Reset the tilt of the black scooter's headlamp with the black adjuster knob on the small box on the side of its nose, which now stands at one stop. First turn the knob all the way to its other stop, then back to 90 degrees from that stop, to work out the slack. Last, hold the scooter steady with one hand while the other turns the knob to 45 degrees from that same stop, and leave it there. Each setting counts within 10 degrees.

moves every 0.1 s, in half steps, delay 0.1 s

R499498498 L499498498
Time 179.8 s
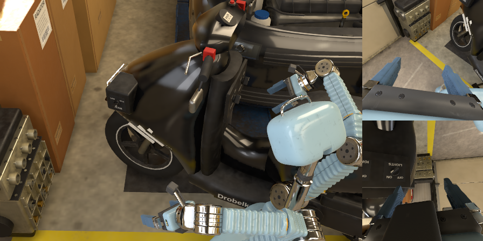C543 R593743542426567503504510401094e648730466 L488743414443565550577519561094e592739398

R500492500 L499492498
R500478500e500482500 L500480500e500482500
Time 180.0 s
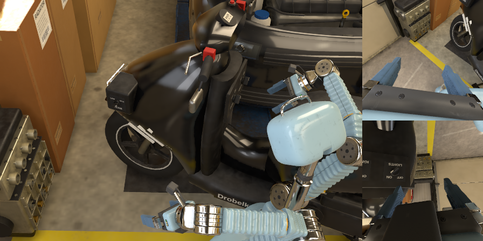C543 R593743542426567503504510401094e648730466 L488743414443565550577520561094e592739398

R498460501e500464500 L498462501e500464500
R497446499e500452500 L497448499e498450501
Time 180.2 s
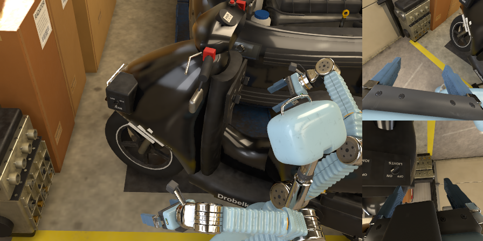C543 R593741542426567503504510401094e648730466 L488741414443565550577520561094e592738398

R499444498e499454503 L499446498e496452500
R499448498e498456501 L500448500e498454501
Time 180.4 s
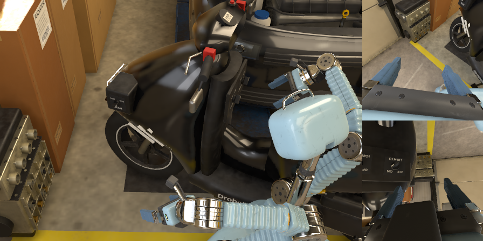C543 R593735542426567503504510401094e648725466 L488735414443565550577520561094e591733398

R500458500e499456498 L500458500e502458499
R500474500e502462495 L499474498e504464500
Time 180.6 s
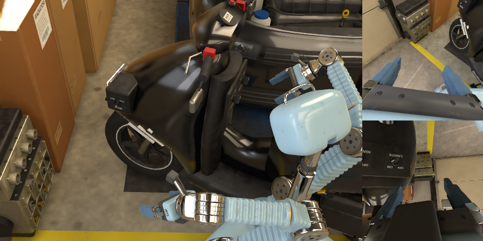C543 R593730542426567503504510401094e648720466 L488730414443565550577520561094e591728398

hold
R499496498
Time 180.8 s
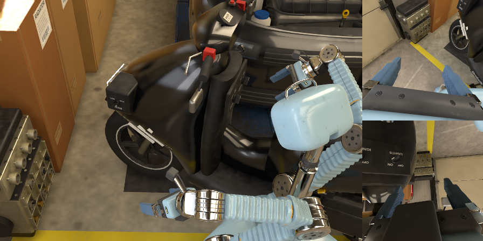C543 R593728542426567503504510401094e648716466 L488728414443565550577520561094e592724398

hold
hold
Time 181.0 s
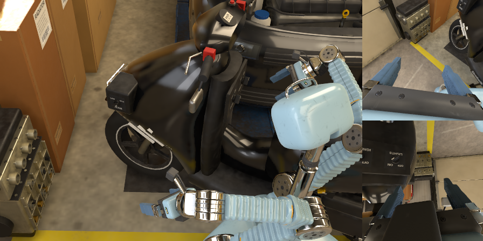C543 R593728542426567503504510401094e648715466 L488728414443565550577520561094e592724398

hold
R493492499506496500481 L489504515502506506460
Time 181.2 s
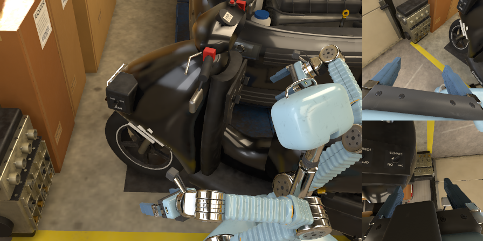C543 R593728542426567503504510401094e648715466 L488728414443565550577520561094e592724398

R487484495510492498500 L479512533504512509460
R482476492514488498500 L467522555508520514460
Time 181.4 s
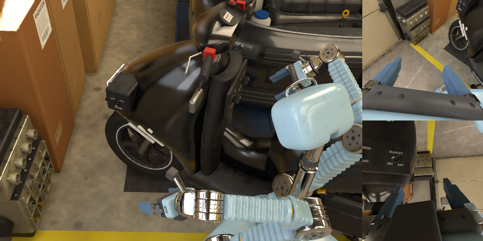C543 R593728542426567504506512401083e648715466 L487729416443563552578521559085e592724398

R476470490518484497500 L458528570509522516465
R469464489520484496500 L450534584510524518500
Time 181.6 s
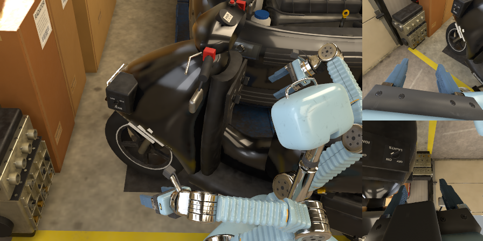C543 R591725541426567504511517402075e649715466 L483732422444559558581523554056e591724395

R467462488520484496500 L444538590508524520500
R465460489519484499500 L444542595508524520500
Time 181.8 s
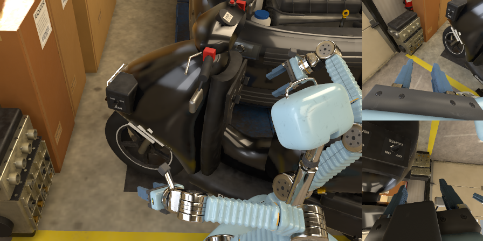C543 R588722540427568504516524404075e648715467 L478735431446554564583527548042e588723391

R464460487519482499500 L445542597510524520500
R465462489518484497500 L448540598510524520500
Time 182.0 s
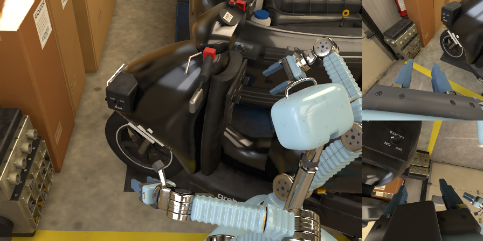C543 R584718539427568505522530407075e648715468 L472740440448549570585531542042e583720386

R464462487520484496500 L446538600510524520500
R465462489519484499500 L448538600510524520500
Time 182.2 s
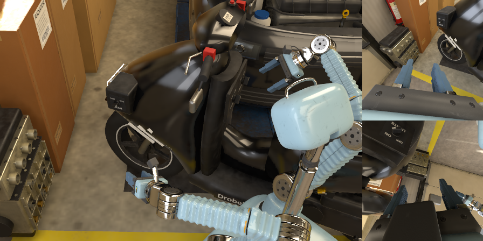C543 R581714538428569505528535411075e647714470 L467744450451543576586536536042e573718380

R465462489519484499500 L450538599510524520500
R463464489518484497500 L452538598510522520500
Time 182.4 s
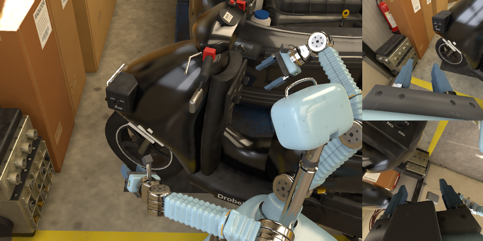C543 R577711537428569505533541415075e647714472 L462748460455537581587540529042e560715374

R462462488520484496500 L454540602508522520500
R462464488519484499500 L454540602508524520500
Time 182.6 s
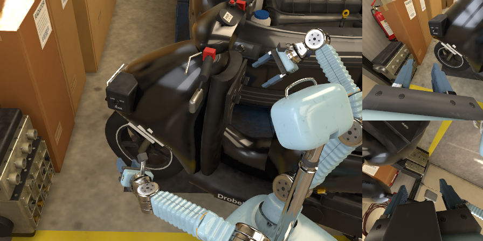C543 R573707535429570506539546420075e645713474 L457752470459532586586545524042e544714370

R462464488519482499500 L454538604508524520500
R461466490519484499500 L455534601508522520500
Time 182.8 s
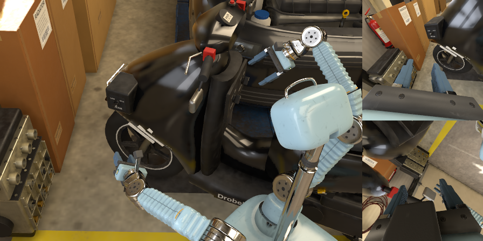C543 R569704534429570507543551426075e644713477 L452757481465527590585550518042e529714373

R461466490519484499500 L456534603510522520500
R462468488519484499500 L458534602510524520500
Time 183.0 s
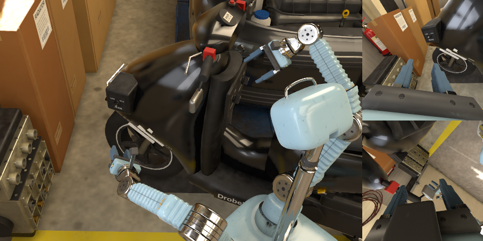C543 R565701534429570508548555432075e642712480 L448760491471523593583555512042e519713383

R460468488520484496500 L459534604510524520500
R460470488520484496500 L462532602510524520500
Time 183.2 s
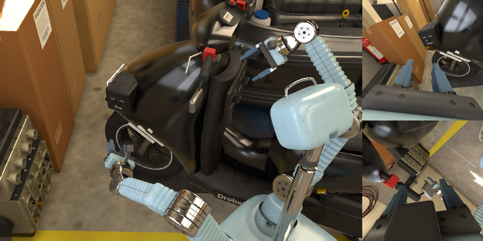C543 R561698532430571508552559439075e640711482 L444764502478519596580560507042e509713394

R459470489519484499500 L465532603510524520500
R457472490519484499500 L467532607510524520500
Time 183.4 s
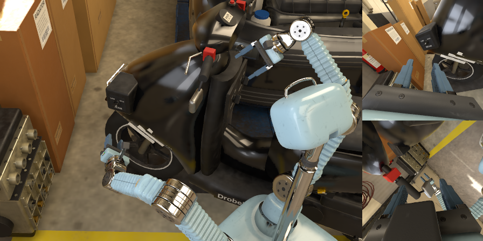C543 R557695531430571509557562446075e637711486 L440768512485514598576565502042e501716405

R457472490519484499500 L469530608510522520500
R455476491519484499500 L471528607510522520500
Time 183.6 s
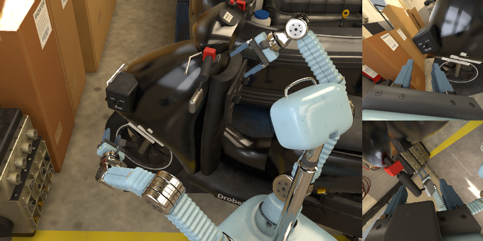C543 R553692531430571510560565453075e634710489 L437771523492511599572570498042e493721416

R455478491519482499500 L473528607510524520500
R456482492520482496500 L478526602510524520500
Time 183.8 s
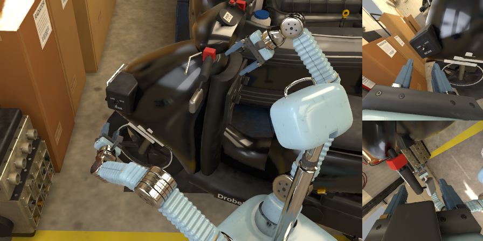C543 R548690530430571511563568461075e631710493 L434774534500507600567574495042e487728425

R458484494520484496500 L483522594510524520500
R465488493519484499500 L488516581510524520500
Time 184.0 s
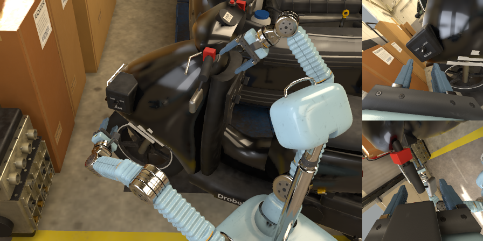C543 R543689529431571511566569470075e627710497 L432777544508505600561579491042e481737435

R472492494519484499500 L489512563510522520500
R481494495514488498500 L495508545509518516500
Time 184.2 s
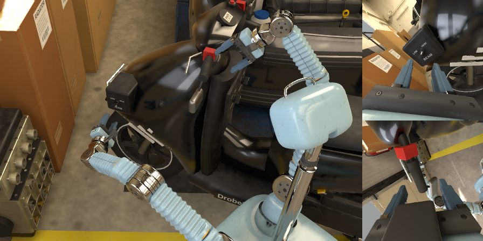C543 R540688529431571512568570478075e623710500 L431779552516503599555583489042e477747442

R488494496511492500500 L497504529506512510500
R495496498 L501500513
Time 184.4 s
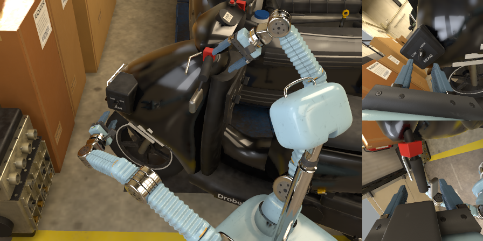C543 R538688529431571513569570484075e621710501 L430781557522501597550586488042e475755448

hold
hold
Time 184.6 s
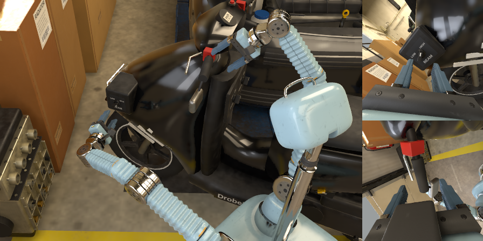C543 R537688529430571513569571486075e621711502 L430781558523500597549586488042e474758450

hold
L500496500
hold
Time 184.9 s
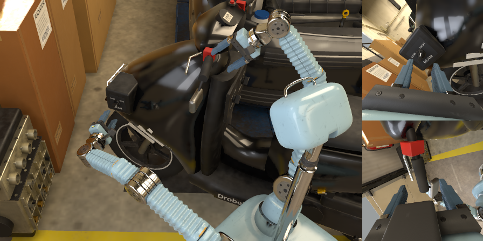C543 R537688529430571513569571486075e621710502 L430781558523500597549586488042e474758449

R503496497
R503494497
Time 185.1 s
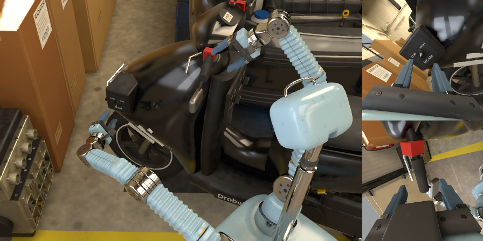C543 R537688529430571513569571486075e621711502 L430781558523500597549586488042e474759450

hold
hold
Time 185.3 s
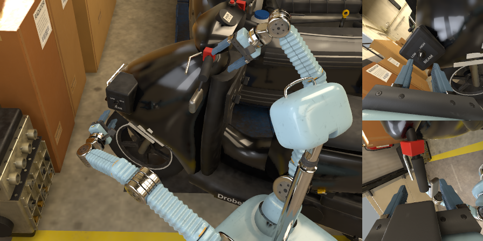C543 R538687528430571513569571486075e621710502 L430781558523500597549586488042e474759450

R502498499
hold
